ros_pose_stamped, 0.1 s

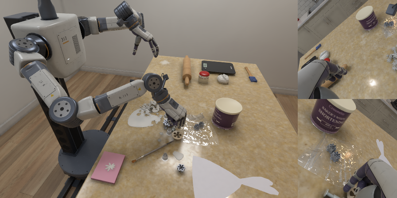R 716 -231 32, 0 0 -100, 98 -19 0, 8, tips 15 31 125, 15 63 126, 6 44 75, -10 40 66, -22 39 60. L 507 69 213, 0 0 -100, -100 0 0, 96, tips 15 12 123, 21 -106 124, 4 -106 125, -13 -107 122, -28 -104 102. Base. Camera 731 -769 563, -19 78 -60, 97 23 0
right_pose: {position: {x: 0.7162, y: -0.2315, z: 0.0324}, orientation: {x: -0.772, y: -0.636, z: -0.001, w: 0.001}}
right_gripper: {position: 0.0077}
right_thumb: {thumb_x: 0.0154, thumb_y: 0.0306, thumb_z: 0.1246}
right_index: {index_x: 0.0155, index_y: 0.0631, index_z: 0.1256}
right_middle: {middle_x: 0.0063, middle_y: 0.0436, middle_z: 0.0746}
right_ring: {ring_x: -0.0104, ring_y: 0.0402, ring_z: 0.0661}
right_little: {little_x: -0.0216, little_y: 0.0387, little_z: 0.0596}
left_pose: {position: {x: 0.5072, y: 0.0686, z: 0.2129}, orientation: {x: 0.707, y: -0.707, z: 0.000, w: 0.000}}
left_gripper: {position: 0.0960}
left_thumb: {thumb_x: 0.0150, thumb_y: 0.0120, thumb_z: 0.1231}
left_index: {index_x: 0.0211, index_y: -0.1056, index_z: 0.1242}
left_middle: {middle_x: 0.0040, middle_y: -0.1062, middle_z: 0.1253}
left_ring: {ring_x: -0.0126, ring_y: -0.1069, ring_z: 0.1215}
left_little: {little_x: -0.0282, little_y: -0.1044, little_z: 0.1022}
base: {forward: 0.0000, left: 0.0000, turn_left: 0.000}

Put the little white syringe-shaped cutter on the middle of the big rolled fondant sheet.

right_pose: {position: {x: 0.7184, y: -0.2314, z: 0.0187}, orientation: {x: -0.772, y: -0.636, z: -0.002, w: 0.000}}
right_thumb: {thumb_x: 0.0152, thumb_y: 0.0308, thumb_z: 0.1240}
right_index: {index_x: 0.0153, index_y: 0.0637, index_z: 0.1256}
right_middle: {middle_x: 0.0062, middle_y: 0.0428, middle_z: 0.0745}
right_ring: {ring_x: -0.0105, ring_y: 0.0403, ring_z: 0.0661}
right_little: {little_x: -0.0213, little_y: 0.0388, little_z: 0.0598}
left_pose: {position: {x: 0.5071, y: 0.0685, z: 0.2130}, orientation: {x: 0.707, y: -0.707, z: 0.000, w: 0.000}}
base: {forward: 0.0000, left: -0.0001, turn_left: 0.000}
